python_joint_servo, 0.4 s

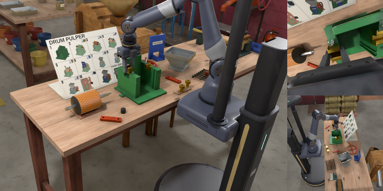R joints -36 31 87 -1 61 38, 420 258 145, 1 -1 -100, -3 -100 1, 32. Torso joints 532. Base. Camera -574 1117 775, 61 -60 -51, -68 -74 6
arm.servo_j([-0.625, 0.544, 1.526, -0.010, 1.070, 0.656])
arm.gripper.move(0.032)
torso.move(0.532)
base.move(0.000, 0.000, 0.000)

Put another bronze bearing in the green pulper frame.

arm.servo_j([-0.626, 0.540, 1.521, -0.015, 1.078, 0.660])
arm.gripper.move(0.000)
torso.move(0.529)
